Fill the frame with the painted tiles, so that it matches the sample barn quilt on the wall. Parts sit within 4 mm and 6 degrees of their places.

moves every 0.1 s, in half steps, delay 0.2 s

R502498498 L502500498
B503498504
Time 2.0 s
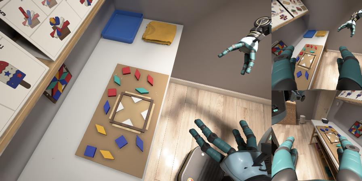C560 R612648372434532432424473560112t519434631i519566631m481566631r481434631e696595362 L554605282487537592597524504112t519566631i519434631m481434631r481566631e538638182

B511492513
B522485525
R497504508 B533479536
R495506511 B542473546
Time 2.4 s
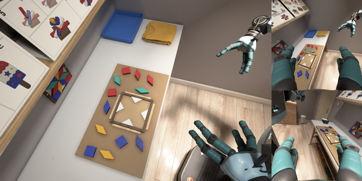C560 R608647374436533430423473558112t519434631i519566631m481566631r481434631e693594365 L553605282484537592597524507112t519566631i519434631m481434631r481566631e539638183

B549469554
B553467558
B554467559
B552468558
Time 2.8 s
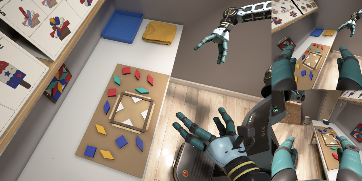C560 R583648389447532422416473546112t519434631i519566631m481566631r481434631e671595389 L541605291471537588595524521112t519566631i519434631m481434631r481566631e542638188

B548470554
L503498492 B542474546
B533479537
B523485526
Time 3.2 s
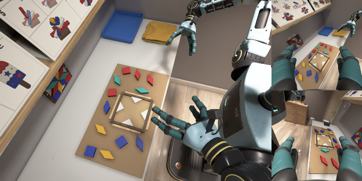C560 R550648401461532414409473531112t519434631i519566631m481566631r481434631e637595416 L526605297457538582590524536112t519566631i519434631m481434631r481566631e545638196

B511492513
hold
hold
hold
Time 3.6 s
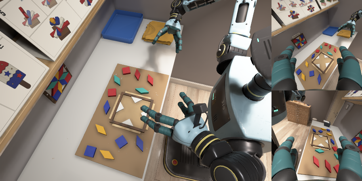C560 R537648404467532411407473525112t519434631i519566631m481566631r481434631e620594427 L520605299452538579588524542112t519566631i519434631m481434631r481566631e546637200

hold
hold
hold
hold
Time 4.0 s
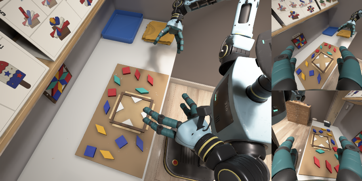C560 R539648403466532411407473525112t519434631i519566631m481566631r481434631e620595427 L521605298452537579588524542112t519566631i519434631m481434631r481566631e546637200

hold
hold
hold
hold
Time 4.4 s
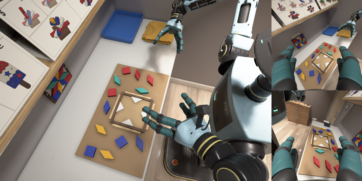C560 R539648403466532412407473525112t519434631i519566631m481566631r481434631e620594427 L521605298452537579588524542112t519566631i519434631m481434631r481566631e546637200

hold
Rt500501500i500499500m500499500r500501500 L500502498t500499500i500501500m500501500r500499500
R506504501503494506500t500512500i500488500m500488500r500512500 L486512496498500500500t500488500i500512500m500512500r500488500
R508510503506490515500 L468526494494500497500
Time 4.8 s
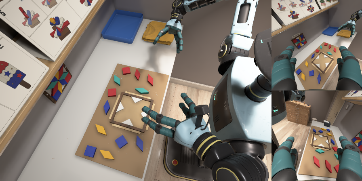C560 R538648404466532411407473525112t519434631i519566631m481566631r481434631e620595427 L521605298452537579588524542112t519566631i519434631m481434631r481566631e545638200

R511520505509480525500t500511500i500489500m500489500r500511500 L443548491491500495500t500489500i500511500m500511500r500489500
R513528508512474536500t500510499i500490499m500490499r500510499 L423570487489500493500t500489500i500511500m500511500r500489500
R515538508515468544500t500511500i500489500m500489500r500511500 L411594484485498492500t500489500i500511500m500511500r500489500
R515546510518462552500t500511500i500489500m500489500r500511500 L410616479483498492500t500489500i500511500m500511500r500489500
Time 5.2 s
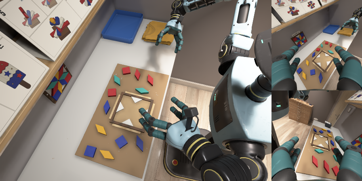C560 R540650404470532410408464518091t519447631i519554632m481554632r481446632e620596429 L515610297453541578588524541092t519554631i519446631m481446631r481554631e546639200

R515554508520460555500t500512500i500489500m500489500r500511500 L420636479479498492500t500489500i500511500m500511500r500489500
R513558510520458557500t500512500i500489500m500489500r500511500 L430648478479500492500t500489500i500511500m500511500r500489500
R509562507520458557500t500512500i500489500m500489500r500511500 L442656479479498490500t500489500i500511500m500511500r500489500
R505566507520458557500t500505500i500489500m500489500r500511500 L444658477481496490500t500495500i500511500m500511500r500489500
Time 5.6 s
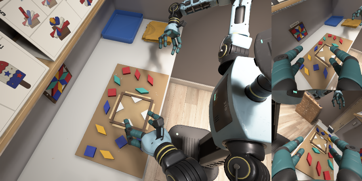C560 R542658406479534408421438495065t519460631i519542631m481542631r481458631e619605434 L500629295455550574589523539066t519540631i519458631m481458631r481542631e551645198

R502570502520458555500t500505500i500495500m500495500r500505500 L437652471485492486500t500495500i500505500m500505500r500495500
R500574500520458555500i500495500m500495500r500505500 L424644463490486483500t500497500i500505500m500505500r500495500
R496576500520458555500t500507499i500493499m500493499r500507499 L412636462494480479500t500494499i500507499m500507499r500493499
R492574497522456553500t500501500i500498500m500498500r500502500 L402632462499474478500t500499499i500502499m500502499r500498499
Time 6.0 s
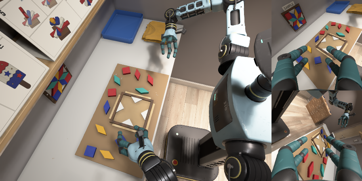C560 R543669407490538408449419472047t519469631i519532631m481532631r481468631e617616439 L489654291457559568590521538048t519532631i519468632m481468632r481532632e555650197

R488556497522456551500 L397630472501472476500i500501500m500501500r500499500
R487532494522454551500i500501500m500501500r500499500 L396628480501472478500t500501500i500499500m500499500r500501500
R483512494524454551500 L405624489500474480500
R479502492525452549500 L420618497500478484500
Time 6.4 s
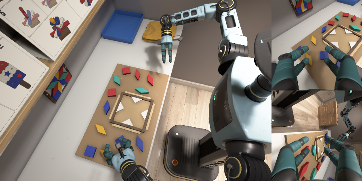C560 R541680407500547412484413453041t519472631i519529631m481529631r481471631e614631442 L473676285457565562586509550043t519529631i519471631m481471631r481529631e553659200

R475498491525452547500 L437602501499482488500
R471496489525450547500 L453584503497488492500
R467496490525450545500 L470560503498492496500
R463496490527448543500 L484538502498494498500
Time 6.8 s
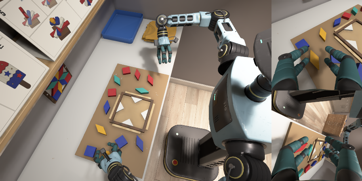C560 R538682406508560420522421443042t519471631i519529631m481529631r481471631e611645442 L460695284457569558581501559043t519529631i519471631m481471631r481529631e547669209

R459496489527448541500 L492520501
R457496489529448542500e429526486
R453496491530448540500e433504490
R451496492530446538500e434488492
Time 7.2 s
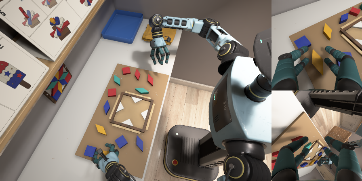C560 R532682405514573433557439445042t519471631i519529631m481529631r481471631e601656440 L457701285456571556579500562043t519529631i519471631m481471631r481529631e545672213

R446496494532446536500e434478492
R442496495532446536500e437476491
R440496495532446536500e439472489
R436496495534446534500e441470487
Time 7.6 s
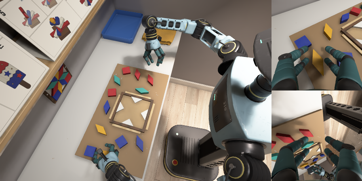C560 R523682404514586451583463458042t519471631i519529631m481529631r481471631e590655439 L456702285456571555579500562043t519529631i519471631m481471631r481529631e545672213

R434500496534446534500
R430506498537446532500
R428512496538446533500
R424518495539446531500
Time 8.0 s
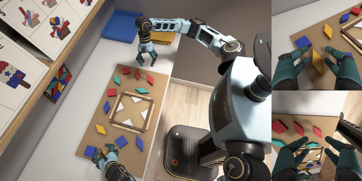C560 R512682404509596472597486482042t519471631i519529631m481529631r481471631e580651436 L456702285456571555578500562043t519529631i519471631m481471631r481529631e545672213

R422520493541448531500
R420524493541448529500
R421526491543448529500
R419530491545448527500
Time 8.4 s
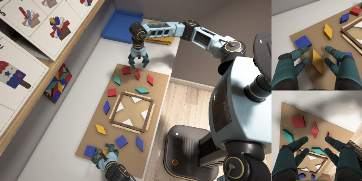C560 R499685404497600495599503511042t519471631i519529631m481529631r481471631e571650432 L456702285456571555578500562043t519529631i519471631m481471631r481529631e545672213

R419534489545450527500
R417538484547450528500
R420540481547452528500
R420544477549452526500
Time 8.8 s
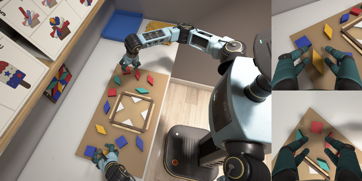C560 R485690403481597517590510541042t519471631i519529631m481529631r481471631e564651427 L456702285456571555578500562043t519529631i519471631m481471631r481529631e545672213

R426544475547456526500
R435542474544460523500
R448538476536468518500
R460532479530476516500
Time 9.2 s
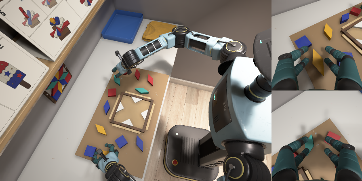C560 R471696400462586535575507566042t519471631i519529631m481529631r481471631e558652422 L456702285456571555578500562043t519529631i519471631m481471631r481529631e545672213

R474524485521484512500
R485516488513488508500
hold
hold
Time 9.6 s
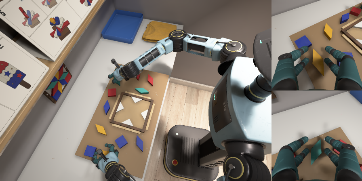C560 R464701397450576542565500576042t519471631i519529631m481529631r481471631e555654417 L456702285456571556578500562043t519529631i519471631m481471631r481529631e545672213

R502502500
hold
hold
hold
